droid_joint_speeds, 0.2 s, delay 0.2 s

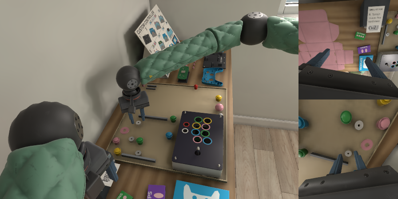R joints 91 17 -97 72 -88 83 -83, 927 20 840, 0 0 -100, 67 74 0, 35. L joints 106 62 -94 105 99 -98 43, 742 394 1043, 0 0 -100, 0 -100 0, 110. Torso joints 561. Base. Camera 514 461 1447, 46 -61 -65, -84 -52 -11

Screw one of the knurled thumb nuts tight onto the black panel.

[-0.03, 0.00, -0.01, 0.00, -0.02, -0.02, 0.00, 0.68, 0.00, 0.00, 0.00, 0.00, 0.00, 0.00, 0.00, 0.00, 0.000, 0.000, 0.000, 0.00]
